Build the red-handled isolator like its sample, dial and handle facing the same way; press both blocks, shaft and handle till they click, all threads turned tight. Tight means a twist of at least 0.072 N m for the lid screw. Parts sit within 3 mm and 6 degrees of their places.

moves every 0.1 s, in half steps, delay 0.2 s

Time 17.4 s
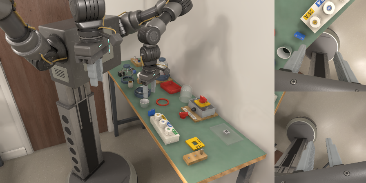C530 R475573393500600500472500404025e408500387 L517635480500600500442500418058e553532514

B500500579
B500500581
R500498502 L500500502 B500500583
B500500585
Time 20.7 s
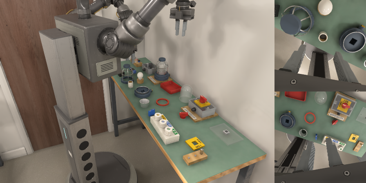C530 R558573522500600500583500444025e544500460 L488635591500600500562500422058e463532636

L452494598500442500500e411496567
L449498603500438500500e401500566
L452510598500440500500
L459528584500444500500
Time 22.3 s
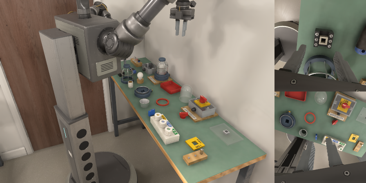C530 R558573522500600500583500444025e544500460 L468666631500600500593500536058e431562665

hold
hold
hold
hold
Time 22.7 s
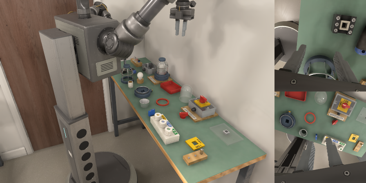C530 R558573522500600500583500444025e544500460 L468666631500600500593500536058e431562665

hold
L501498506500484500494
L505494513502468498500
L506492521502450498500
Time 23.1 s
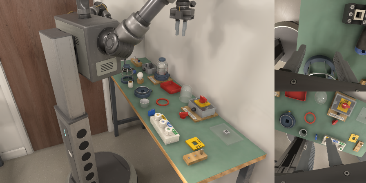C530 R558573522500600500583500444025e544500460 L468666631500600500593500536058e431562665

L506490525500438500500
L505490529498430500500e486494503
L507488531500424500500e488490503
L509486533500418500500e483496504
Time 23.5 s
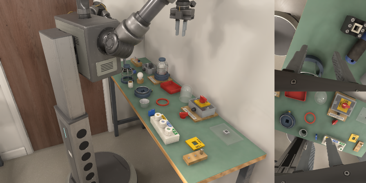C530 R558573522500600500583500444025e544500460 L469664635500600500577499564052e428562666

L509486533500418500500e481498506
L509490533500418500500e485498505
L509492533500420500500e490498503
L507498533500422500500e487504505
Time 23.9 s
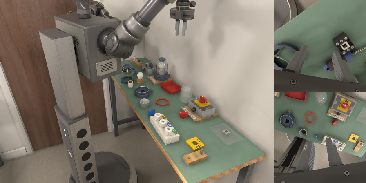C530 R558573522500600500583500444025e544500460 L471662642500600500531500595052e425561667

L507504531500426500500e492510503
L504512521500438500500
L503518510500450500500
L502520504500472500500
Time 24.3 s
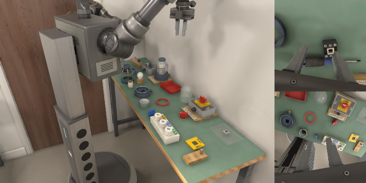C530 R558573522500600500583500444025e544500460 L472661648500600500477500597052e423561667

L502520500500488500500
L500514500
hold
hold
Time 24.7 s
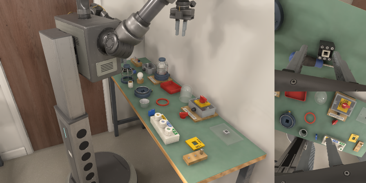C530 R558573522500600500583500444025e544500460 L472665650500600500454500589052e423565668

hold
L506502519500496498500
L510508535500494498500
L510524535500494500500
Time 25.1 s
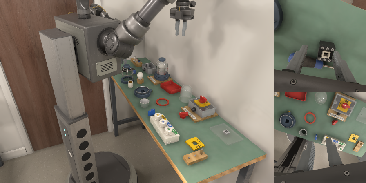C530 R558573522500600500583500444025e544500460 L473666650500600500454500589052e423566668

L508542525500496500500
L505550513
L502548504e514528497
L500538498e512520497
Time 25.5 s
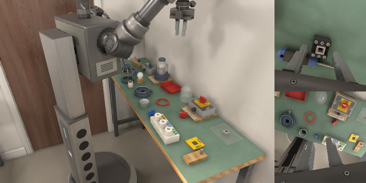C530 R558573522500600500583500444025e544500460 L475672657501600500450500587052e424569668

L498528500
L500514500
hold
hold
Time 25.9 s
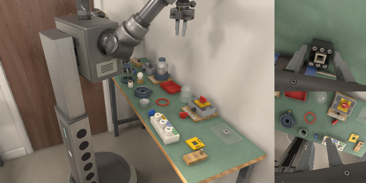C530 R558573522500600500583500444025e543501460 L475679657501600500451500587052e426574667

hold
L500500500500498500460
L500500500500498500460
L500500500500500500460
L500500500500500500460
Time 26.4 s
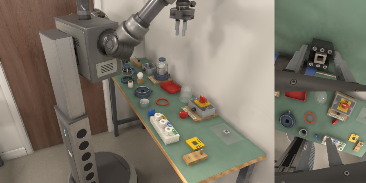C530 R558573522500600500583500444025e543501460 L475680657501600500450500587050e426574667

L500496500500500500490
L500476500502500502490
L498452500502500502490
L498434500
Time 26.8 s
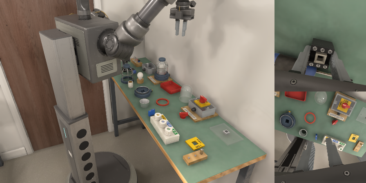C530 R558573522500600500583500444025e543501460 L475679657500600500450500587039e426574667

L490428501
L472438503
L451454509e449464509
L424466516
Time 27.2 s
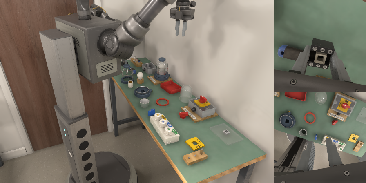C530 R558573522500600500583500444025e543501460 L473666657500600501450499587039e423567668

L401474520
L387478523
L385480522
L399484520
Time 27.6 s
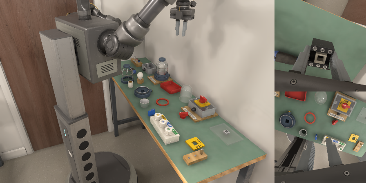C530 R558573522500600500583500444025e543501460 L457659660500600501450499587039e408562670

L416486518
L438488514e431498491
L455492509e453496491
L475496506
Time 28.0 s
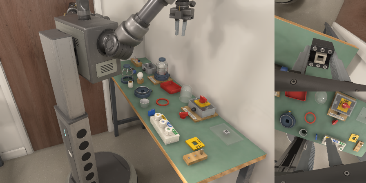C530 R558573522500600500583500444025e543501460 L437656664500600501450499587039e385562669

hold
hold
hold
hold
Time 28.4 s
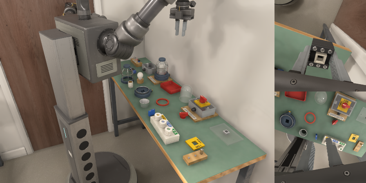C530 R558573522500600500583500444025e543501460 L433656665500600501450499587039e378562668

B500500497
B500500488
B500500474
R502500496 L502498498 B500500460
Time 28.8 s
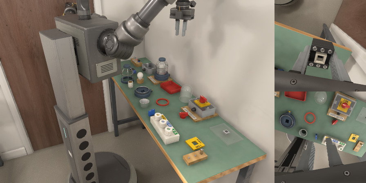C530 R558573521500600500582500443025e543501460 L433656665500600501450499587039e378561668

L504498496 B500500449
R503502494 B500500439
L502498498500502500500 B500500431
R498500498 B500500425
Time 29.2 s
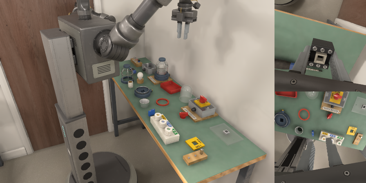C530 R558573505500600500575500433025e537501448 L452656663500600501461499592039e395561672

L500498498 B500500423
B500500423
B500500424
B500500429
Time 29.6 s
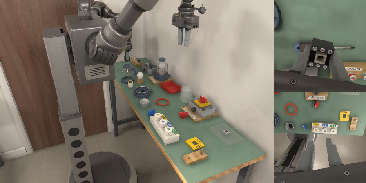C530 R552573477500600500558500419025e520501426 L484656654500600501483499599039e429561676

B500500438
B500500447
B500500458
L498500504 B500500472
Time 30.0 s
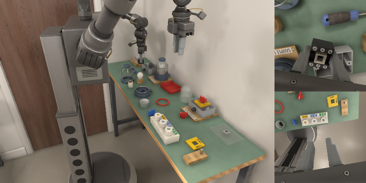C530 R543573452500600500541500409025e500501408 L511655639500600501503499600039e463561672

R500498504 B500500485
R502498504 L498500504500498500500
hold
R500500502
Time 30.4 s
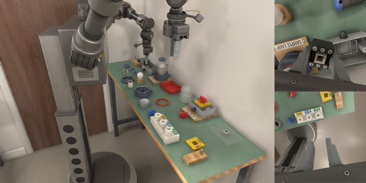C530 R538573444500600500534500406025e490501402 L519655633500600501510499599039e477562668

hold
hold
L502498502500498500500
L509502525500486500500
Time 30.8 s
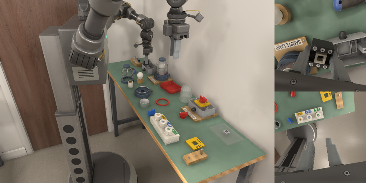C530 R538573445500600500534500406025e490500403 L519656634500600501510499600039e476562668

L517508552498472500500
L526512575498458500500
L531516586500450500500
L528526577500452498500
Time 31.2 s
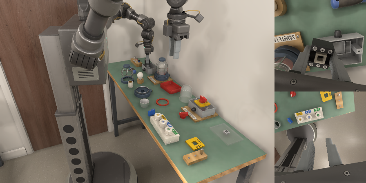C530 R538573445500600500534500406025e490501403 L521657641500600500496500600039e475562669

L522534559502460498500
L513536531502474500500
L505530511500488500500
L500518500
